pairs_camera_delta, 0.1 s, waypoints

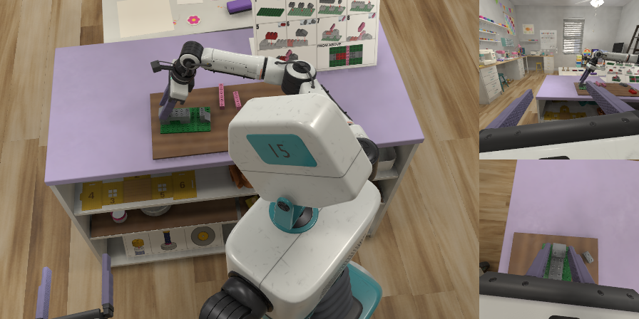R -237 -157 1646, -41 51 76, -5 -84 53, 41. L -363 240 1174, -14 -78 61, 97 -23 -6, 128. Base. Camera 2182, -1 -53 -85

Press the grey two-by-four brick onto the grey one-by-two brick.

R: position x=+0 y=+0 z=+0 rotation rx=+0.1 ry=-0.2 rz=+0.3 | L: position x=+0 y=+1 z=-1 | base forward=+0 left=+0 turn_left=+0.0
